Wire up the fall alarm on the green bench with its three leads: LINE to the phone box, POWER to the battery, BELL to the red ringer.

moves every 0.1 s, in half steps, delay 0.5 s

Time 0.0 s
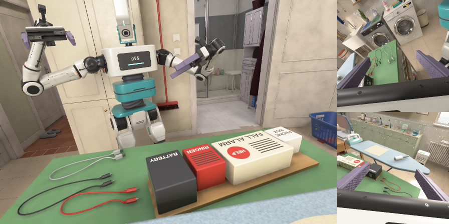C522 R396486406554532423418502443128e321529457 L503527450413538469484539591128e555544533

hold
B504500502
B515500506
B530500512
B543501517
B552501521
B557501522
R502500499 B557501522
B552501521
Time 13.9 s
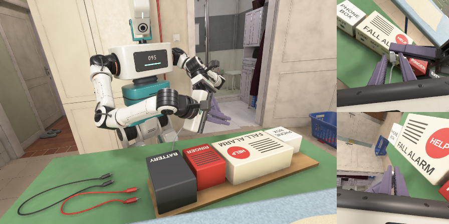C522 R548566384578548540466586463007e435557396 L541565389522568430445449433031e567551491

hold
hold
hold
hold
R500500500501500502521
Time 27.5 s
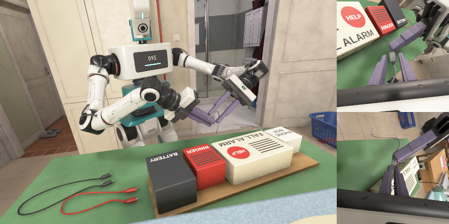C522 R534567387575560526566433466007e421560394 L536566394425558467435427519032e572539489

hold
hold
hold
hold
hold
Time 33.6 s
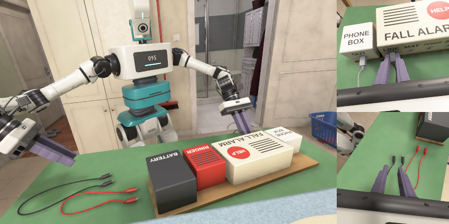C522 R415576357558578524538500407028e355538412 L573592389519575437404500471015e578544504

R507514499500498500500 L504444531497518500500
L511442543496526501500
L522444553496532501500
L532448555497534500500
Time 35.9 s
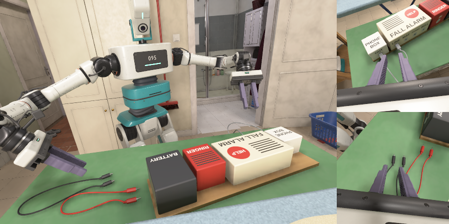C522 R421586358555578528545500411031e358538409 L582566411491572431401500514032e587529532

R540540518
R525538510
R514530507
R507520505
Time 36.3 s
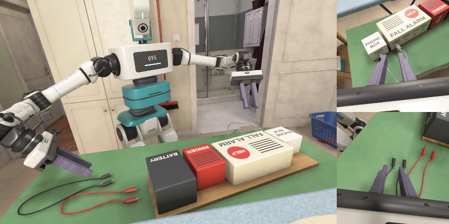C522 R426590360554579528546500411030e358540409 L582566411491572431401500514032e587529532

R503510503
R500504500
R500502500498498501477
hold
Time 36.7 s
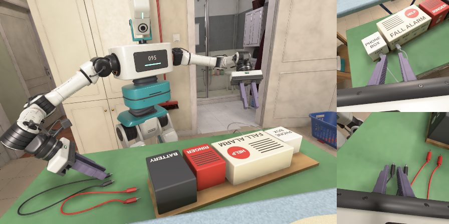C522 R434599364554579528546500411023e361546410 L582566411491572431401500514032e587529532

R500502500500500500500
hold
hold
hold
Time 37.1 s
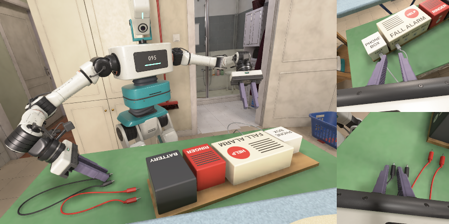C522 R434600364554579528546500411023e361546411 L582566411491572431401500514032e587529532

hold
hold
R499494498
R502484499500502500500
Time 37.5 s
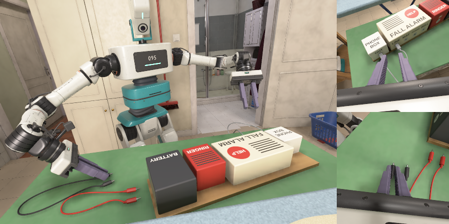C522 R434600364554579528546500411011e361546411 L582566411491572431401500514032e586529532

R506466500500508500500
R515452502500516500500
R535452507500524500500
R557462511500530500500
R576476514502534499500
R587486517502536499500e507514502
R591490519499536498500e512514495
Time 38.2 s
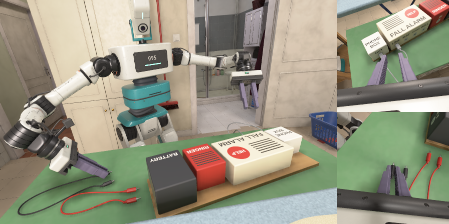C522 R435596364555579527544500410011e360544411 L582566411491572431401500514032e587530532

R592492521499536498500e517512486
R594496519502536499500e530522477
R594498516502536499500e549538474
R596500512499536498500e570558474
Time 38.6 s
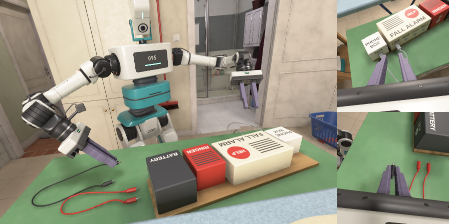C522 R449588367559580512519500402011e358544413 L582566411491572431401500514032e587529532

R597502511499536498500e591570476
R597502511500538500500
R595502515500538500500
R592498523499536498500
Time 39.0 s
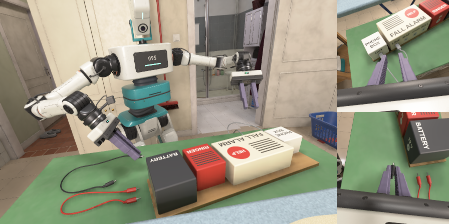C522 R469587372560580496492501400011e365549408 L582566411491572431401500514032e587529532

R586494529499536498500
R582492530500536500500
R582492530500536500500e621506493
R583494526500536500500e615478480
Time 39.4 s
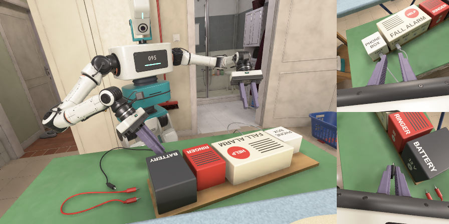C522 R491587374556580479464500407011e388564403 L582566411491572431401500514032e587529532

R586496523500536500500e613460478
R586496523500536500500e616450484
R583496523500536500500e614444494
R581498523502534499500e609440503
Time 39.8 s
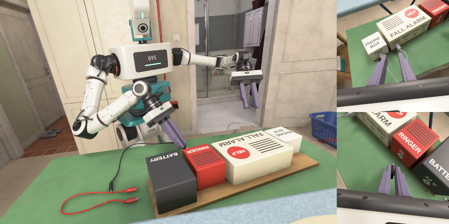C522 R510586381548580464440500420011e416570403 L582566411491572431401500514032e587530532

R577504518502534499500e600440514
R561516506502532499500e581452523
R541526496502528499500e557468522
R522528492500520497500e530482513
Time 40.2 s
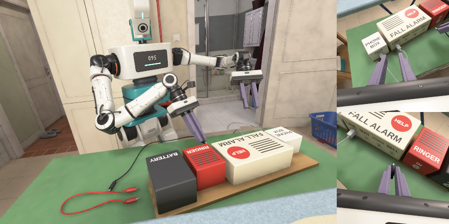C522 R529585387535580451420499440011e442559400 L582566411491572431401500514032e587529532

R509524492500512497500e511490504
R500514494e501500502
Re497502500
hold
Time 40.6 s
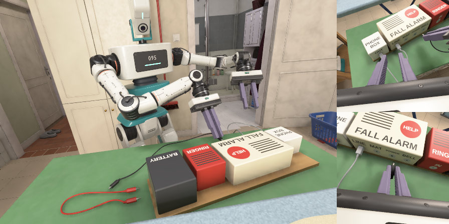C522 R543586389523580444408499461011e459550403 L582566411491572431401500514032e587529532

hold
R507500486e505486493
R510500475500502500500e506474489
R507500475e504476489
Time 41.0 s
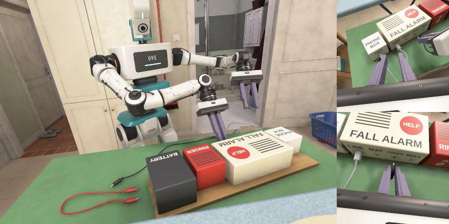C522 R546591387518579442404500471011e463547405 L582566411491572431401500514032e587529532

R505498482e502482490
R504500486e501486492
R505500485e502486493
R507500481e502484493
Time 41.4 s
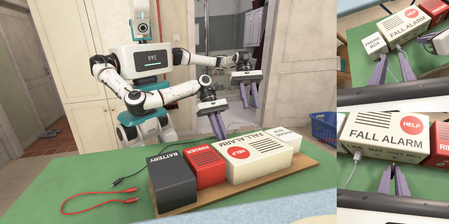C522 R547591385517579442404500471011e464544404 L582566411491572431401500514032e586529532

R509500474e499486493
R509500474
R505500482
R503500495
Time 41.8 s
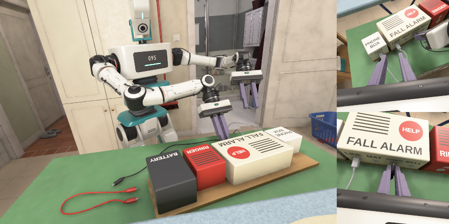C522 R548591382517580442404500472011e464540402 L582566411491572431401500514032e586530532

R500500503e498494494 L500502497
R500500506
hold
hold
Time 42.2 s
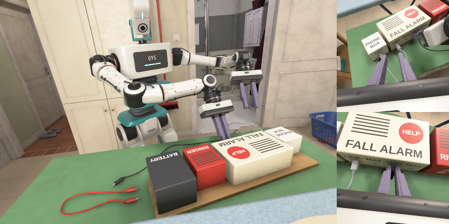C522 R548591381516581443404499472011e464538402 L582565411491571431401500514032e586529532

R500498506501500502519
hold
hold
hold
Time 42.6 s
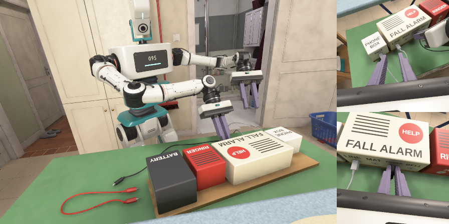C522 R548591381517579442404500472011e464538401 L582566411491572431401500514032e587530532

hold
R500502500
R500498500
R500490503e499488496
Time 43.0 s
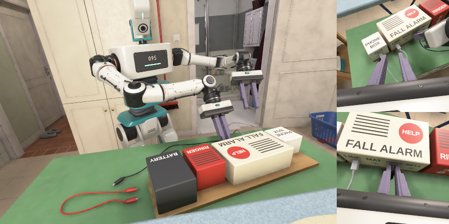C522 R548591381517580442404500472028e464538401 L582566411491572431401500514032e587530532

R495476507500502500500e503472492
R489462512500506500500e504462489
R475458514500512500500e501458486
R453464509500520500500e494456481
R428478499500526500500e478458472
